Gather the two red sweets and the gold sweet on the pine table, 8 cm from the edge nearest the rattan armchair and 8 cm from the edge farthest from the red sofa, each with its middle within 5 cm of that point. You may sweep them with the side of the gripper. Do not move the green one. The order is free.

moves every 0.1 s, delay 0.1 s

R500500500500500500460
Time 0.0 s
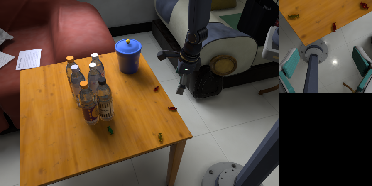C546 R539651411489599510510491599096e545520412

R498504505500499502460
R496511512500498505460
R493521521499496508500
R490530530499494511500
R488535536498492512460
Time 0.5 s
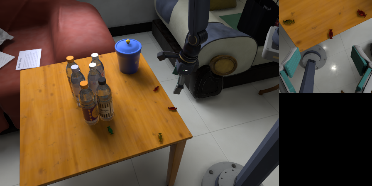C546 R536660420478597509505492600086e548531430

R488536538497491511465
R488536538496490509500
R488536538496490508500
R488536538496490508500
R488536537496490508500
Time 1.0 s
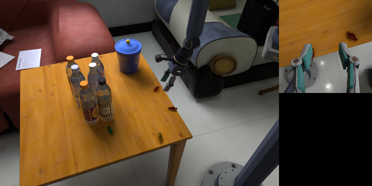C546 R529680441461592496487498599051e567556457

R488535537496490510500
R489533535497492512500
R492526530498495510500
R495518521499497507500
R498510512499499504500
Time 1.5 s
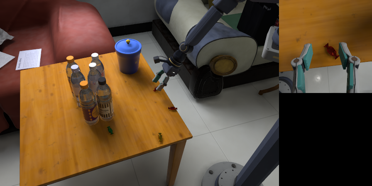C546 R524696458447584486474500597051e597587464

R499503504500500502500
hold
R500500500
hold
R500502500
R500504500
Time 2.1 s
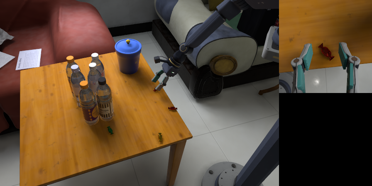C546 R523697459446583486474500597051e599590463

R500505500
R500505500
R500505500
R500505501
R500505501
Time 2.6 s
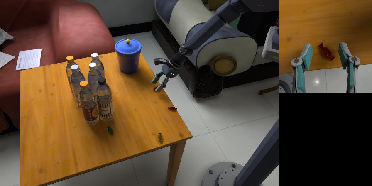C546 R523700459445583486474500597051e599593462

R500505500
R501505500
R500505500
R500505500
R500505500
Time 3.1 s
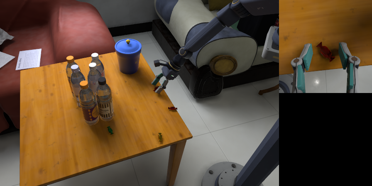C546 R523703459446583485474500597051e599596460

R500504500
R500500500
hold
hold
hold
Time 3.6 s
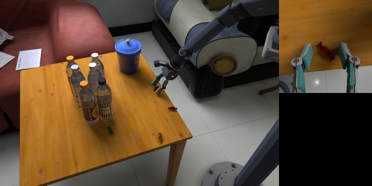C546 R524703459446583485474500597051e599597460

hold
hold
R500500500500500500465
hold
R500499500
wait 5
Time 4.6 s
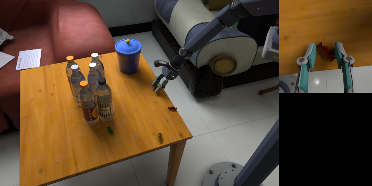C546 R524702459446583485474500597028e599596460

hold
hold
R499493500
R499477500
R500472500
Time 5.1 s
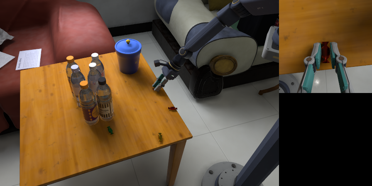C546 R523700459445583486474500597017e599591463

R501485500
hold
hold
hold
R502499491500499500500
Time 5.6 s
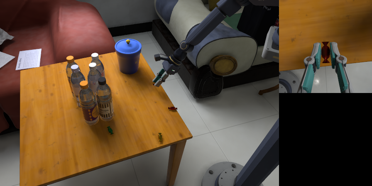C546 R524694459446583486474500597017e599587465

R504498479
R507497465500498499500
R510495455500496499500
R512495450500496500500
R512496449500497500500
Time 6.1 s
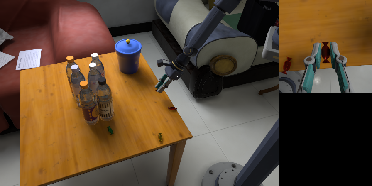C546 R527692442447583483470500595017e591579465

R512497449499496500500e475494492
R511497449499496500500e475499490
R511498449500496500500e476504488
R511501449500496500500e477509485
R511507451500496500500e479517482
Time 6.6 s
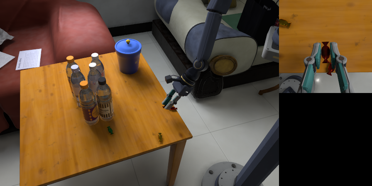C546 R534691413448583480463499593017e577580459

R510513454499497500500e482523480
R507519466499498500500e490526482
R504523479
R502519490500499500500
R501512497
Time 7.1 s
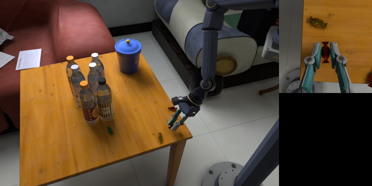C546 R538700394449583477460500592017e572593450

R500506500
R500502500
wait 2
R500500500500500500534
hold
R500499500
R500497500500499500500
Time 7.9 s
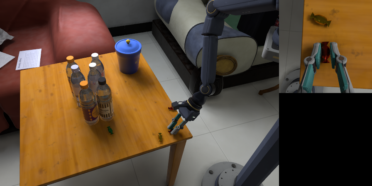C546 R538702394449583477459500591017e573594450

R499489500
R497482498500498500500
R491481495500493500500
R486484491500487500500
R478491486500483500500
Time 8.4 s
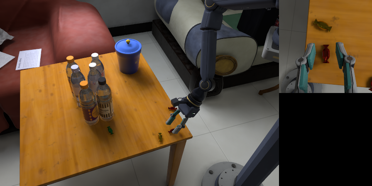C546 R535695393451583473452500588048e567586450

R472498483499482501500
R477502485499486501500
R485503490500491500500
R492502495500496500500
hold
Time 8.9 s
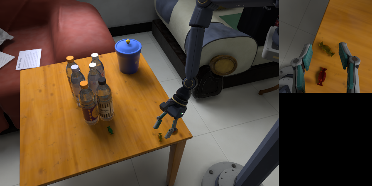C546 R524694385459582461431500573051e560584445

hold
hold
R500511500
R500521500
R500519500
